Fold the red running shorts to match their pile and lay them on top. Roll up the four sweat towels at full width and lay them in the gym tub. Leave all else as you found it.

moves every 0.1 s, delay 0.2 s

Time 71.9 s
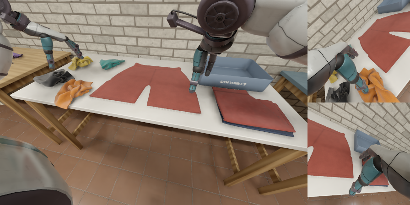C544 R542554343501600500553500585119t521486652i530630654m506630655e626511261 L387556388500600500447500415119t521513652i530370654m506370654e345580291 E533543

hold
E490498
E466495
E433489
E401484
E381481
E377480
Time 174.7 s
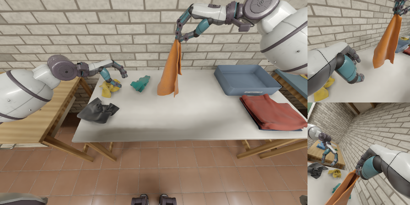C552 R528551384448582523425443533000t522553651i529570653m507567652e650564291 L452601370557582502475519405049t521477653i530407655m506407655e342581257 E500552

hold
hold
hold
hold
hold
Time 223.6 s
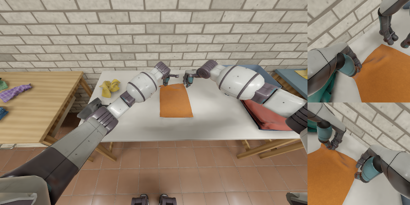C552 R563651419496600502480498598018t521539653i530577655m505577655e637582299 L521660424503600502486502401000t517445651i528437653m505432654e439617311 E500552

R499502501501500499500t500491500i500509500m500508500 L500506498
Rt500490500i500510500m500510500
Rt500491500i500508500m500508500
hold
hold
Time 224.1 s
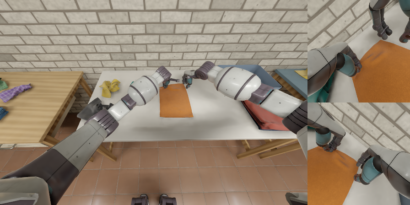C552 R563653420499600504480496598036t521530653i530586655m505586655e636583299 L521663423501600504485504401000t517445651i528437653m505432654e439618310 E500552

Rt500499500 L499498500i501517492
L499496500t506483493i501512495m502508497
L499494500t505499499i502501499m501500499e497496503
L499495500t504507502i503496501m501499500
L499494501t504512502i501491501m501495500
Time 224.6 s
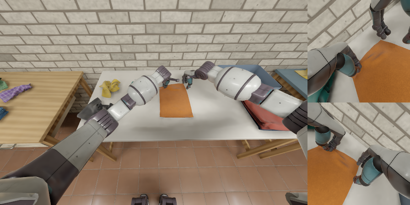C552 R563653420499600504480496598046t521525653i530591655m505591655e636583299 L521662423501600504485504401000t517445651i527436653m505432654e438618310 E500552

L499495500t504510503i501494502m501498500
L499494500t502508501i500494501m500495500
L499495500t500503500i500498500m500498500
L499495500t500504500i500495500m500496500
L499495500t499500500i500498500m500499500
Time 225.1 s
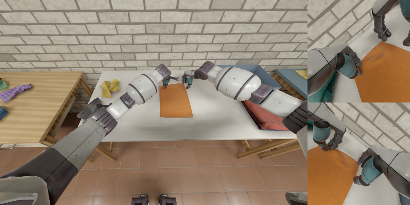C552 R563653420499600504480496598046t521525653i530591655m505591655e636583299 L520660423501600504485504401008t522457653i530429655m506428654e437617311 E500552

L499495500t500503500i500496500m500496500
L499495500t500501500i500499500m500499500
L499494500t500505500i500495500m500496500
L499494500t500502500i500498500m500499500
L499495501t500504500i500496500m500496500
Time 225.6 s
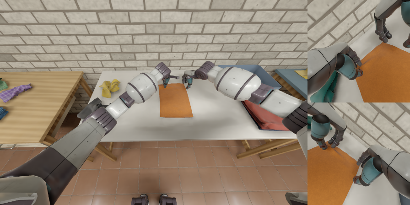C552 R563653420499600504480496598046t521525653i530591655m505591655e636583299 L520657423501600504485504401016t521460653i530424654m506423654e437617312 E500552

L500496500t500506500i500494500m500494500
L500497500t500509500i500491500m500490500
L500499500t500511500i500490500m500490500
Li500493500m500493500
Lt500504500
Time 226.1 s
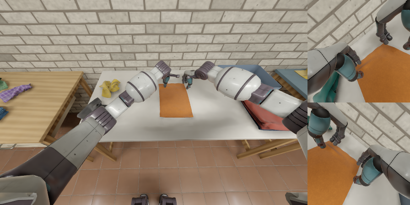C552 R563653420499600504480496598046t521525653i530591655m505591655e636583299 L520654423501600504485504401031t521468653i530416655m506416654e436616312 E500552

hold
R499500502 L500500501
R498501505 L499501502
R496502508 L497502505
R494504511 L496503507
